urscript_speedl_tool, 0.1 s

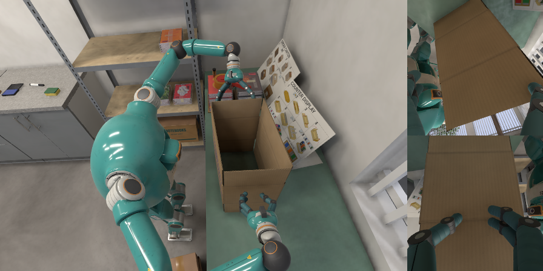R 120 725 290, -4 50 86, -100 0 -5, 42, tips 0 -30 145, 12 29 146, -12 29 146. L 91 665 740, -1 68 -73, 87 -35 -34, 126, tips 0 93 135, 12 -90 136, -12 -90 136. Base. Camera 1015, -7 78 63, 100 9 0

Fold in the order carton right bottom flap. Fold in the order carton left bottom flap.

speedl(in_tool([-0.065, 0.009, -0.027, 0.03, 0.08, 0.02]), a=5) # right
rq_move(154) # right
set_thumb([0.000, 0.000, 0.000]) # right
set_index([0.000, 0.000, 0.000]) # right
set_middle([0.000, 0.000, 0.000]) # right
speedl(in_tool([-0.164, 0.045, -0.055, 0.29, 0.39, 0.97]), a=5) # left
rq_move(0) # left
set_thumb([0.000, 0.000, 0.000]) # left
set_index([0.000, 0.000, 0.000]) # left
set_middle([0.000, 0.000, 0.000]) # left
set_base([0.000, 0.000, 0.00])
